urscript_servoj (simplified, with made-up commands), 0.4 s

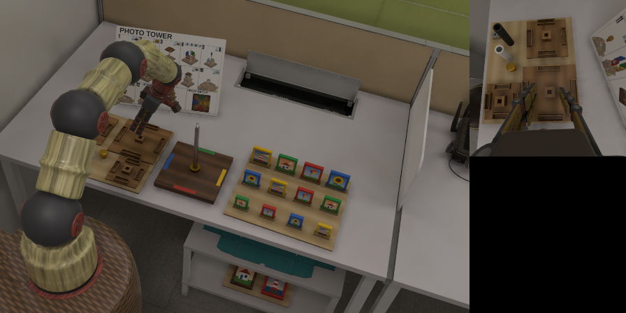R joints -18 47 37 51 30 50 -109, 676 326 104, -13 36 -92, 96 28 -3, 49. Torso joints 314. Base. Camera -362 -629 1454, 60 32 -73, 56 -82 9
servoj([-0.3188, 0.8182, 0.6512, 0.8871, 0.5259, 0.8661, -1.8937])
rq_move(161)
set_torso([0.314])
set_base([0.000, 0.000, 0.0000])

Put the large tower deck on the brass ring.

servoj([-0.3247, 0.8594, 0.6547, 0.8602, 0.5390, 0.8283, -1.9021])
set_base([0.000, 0.000, 0.0002])
